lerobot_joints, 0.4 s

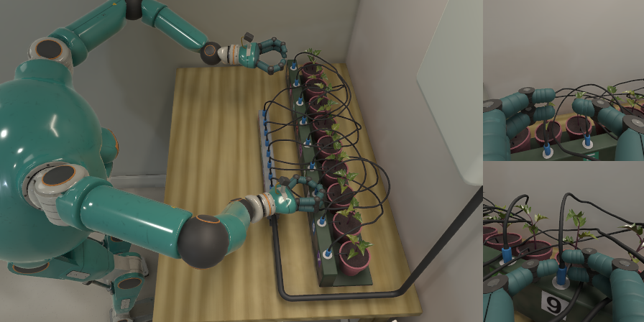R joints 113 73 -125 111 -27 -65 -139, 668 -290 108, 100 4 -8, 5 -99 16, 7, tips 0 -15 130, 12 6 132, -12 12 131. L joints 102 65 -88 96 148 32 29, 741 111 227, 89 -46 2, -45 -88 -14, 19, tips 0 19 129, 12 -17 131, -12 -17 130. Torso joints 401. Base. Camera 262 -801 1009, 21 58 -78, 94 -34 -1
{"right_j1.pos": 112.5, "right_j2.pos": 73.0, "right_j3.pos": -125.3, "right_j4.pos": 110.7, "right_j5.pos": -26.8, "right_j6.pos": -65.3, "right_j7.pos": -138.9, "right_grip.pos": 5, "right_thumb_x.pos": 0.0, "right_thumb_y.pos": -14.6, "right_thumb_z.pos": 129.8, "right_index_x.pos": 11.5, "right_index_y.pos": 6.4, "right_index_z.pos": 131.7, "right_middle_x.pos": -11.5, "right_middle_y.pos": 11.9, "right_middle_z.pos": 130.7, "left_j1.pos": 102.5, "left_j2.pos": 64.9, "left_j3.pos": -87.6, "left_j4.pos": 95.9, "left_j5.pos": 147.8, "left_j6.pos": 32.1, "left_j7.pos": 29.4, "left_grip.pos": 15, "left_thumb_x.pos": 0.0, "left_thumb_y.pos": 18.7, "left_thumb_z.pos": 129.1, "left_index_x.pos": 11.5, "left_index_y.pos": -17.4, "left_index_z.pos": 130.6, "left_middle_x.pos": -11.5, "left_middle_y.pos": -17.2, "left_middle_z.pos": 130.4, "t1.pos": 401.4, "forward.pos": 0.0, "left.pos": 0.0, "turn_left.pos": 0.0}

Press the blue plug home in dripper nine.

{"right_j1.pos": 112.4, "right_j2.pos": 72.8, "right_j3.pos": -125.2, "right_j4.pos": 110.4, "right_j5.pos": -27.1, "right_j6.pos": -65.2, "right_j7.pos": -138.7, "right_grip.pos": 0, "right_thumb_x.pos": 0.0, "right_thumb_y.pos": 4.1, "right_thumb_z.pos": 118.1, "right_index_x.pos": 11.5, "right_index_y.pos": -7.6, "right_index_z.pos": 122.0, "right_middle_x.pos": -11.5, "right_middle_y.pos": -2.8, "right_middle_z.pos": 123.0, "left_j1.pos": 102.5, "left_j2.pos": 64.9, "left_j3.pos": -87.6, "left_j4.pos": 95.8, "left_j5.pos": 147.8, "left_j6.pos": 32.1, "left_j7.pos": 29.4, "left_grip.pos": 15, "left_thumb_x.pos": 0.0, "left_thumb_y.pos": 18.6, "left_thumb_z.pos": 129.1, "left_index_x.pos": 11.5, "left_index_y.pos": -18.0, "left_index_z.pos": 131.1, "left_middle_x.pos": -11.5, "left_middle_y.pos": -17.8, "left_middle_z.pos": 130.8, "t1.pos": 401.3, "forward.pos": 0.0, "left.pos": 0.0, "turn_left.pos": 0.0}
